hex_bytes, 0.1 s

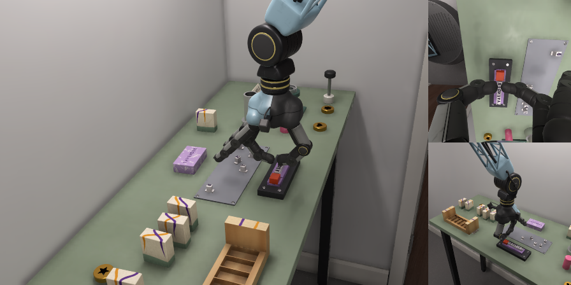R 102 536 874, 0 100 0, -92 0 39, 5, tips 0 -16 157, 30 124 158, 0 12 159, -30 124 158. Camera 606, -3 48 88, 100 7 0

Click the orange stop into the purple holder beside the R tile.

8107AA72C800800800D0A8007CF803800800800800831804800800800
